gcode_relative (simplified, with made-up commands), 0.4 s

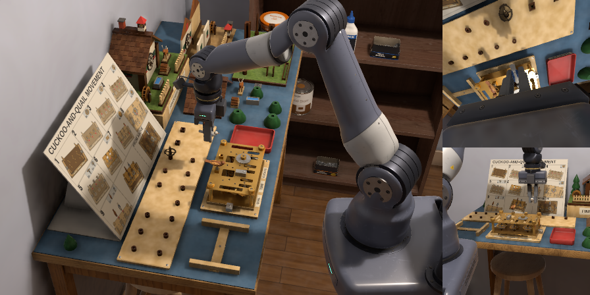R 447 -293 125, -1 0 -100, -24 -97 1, 12. Camera 461 956 1160, -3 -76 -65, -100 3 0

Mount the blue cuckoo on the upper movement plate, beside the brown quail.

G91 G1 X-24.9 Y26.3 Z-10.6 A0.0 B0.0 C0.0 S0.1
